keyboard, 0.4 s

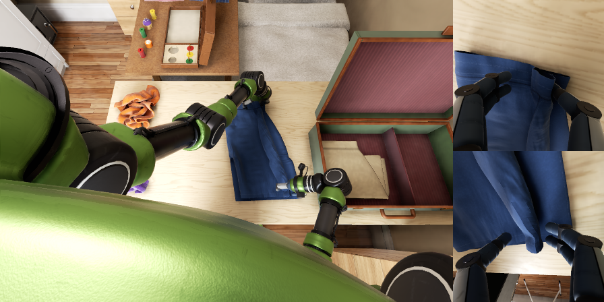R 250 900 172, -18 98 3, 98 18 -11, 53, tips 0 -36 146, 12 34 147, -12 34 147. L 128 902 585, -17 98 14, 98 15 13, 53, tips 0 35 145, 12 -34 147, -12 -35 147. Base. Head 22 69. Camera 939, 0 93 36, 100 0 0

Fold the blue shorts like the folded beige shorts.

R> d4 f1 w1 q1 l2 L> d4 w1 l1
